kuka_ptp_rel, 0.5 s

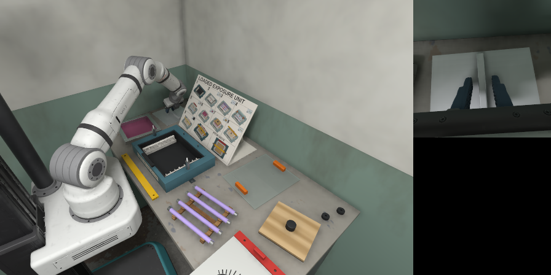R joints -41 65 66 -134 -40 -91, 560 569 21, -8 54 -84, 99 15 0, 32. Torso joints 531. Base. Camera 131 -589 735, 40 68 -61, 86 -52 -1

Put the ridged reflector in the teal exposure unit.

PTP_REL {A1 0.00, A2 0.01, A3 -0.06, A4 -0.05, A5 -0.05, A6 0.07}
GRIP(0.0)
